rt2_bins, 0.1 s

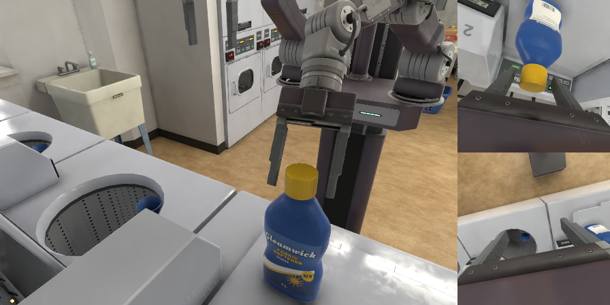R 461 -255 397, 0 0 -100, 0 100 0, 110. L 699 84 247, 63 12 -76, -18 98 0, 76. Camera 1043 200 512, -70 -51 -51, -56 82 -4

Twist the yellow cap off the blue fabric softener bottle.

0 128 128 128 128 128 128 0 127 128 128 128 127 128 172
